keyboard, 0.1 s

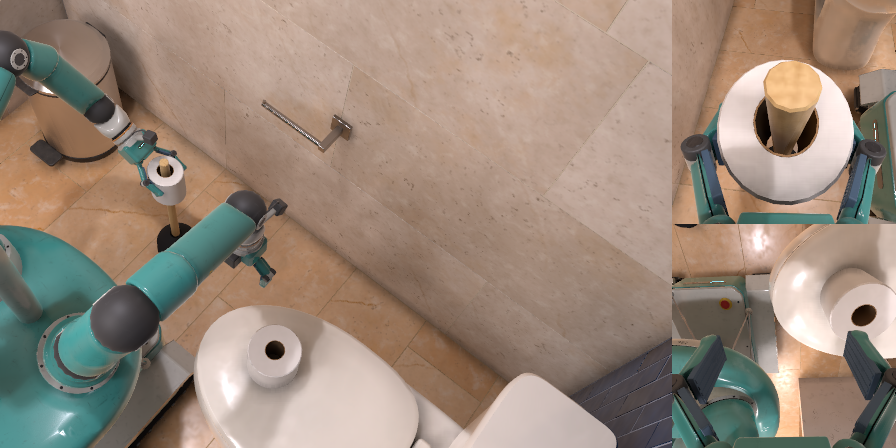R -18 1362 564, 0 100 0, 79 0 -61, 96. L -206 1617 880, 69 58 -44, -54 0 -84, 74. Camera 2061, 11 89 44, 99 -12 0

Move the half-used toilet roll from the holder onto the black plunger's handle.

L> a1 f24 x2
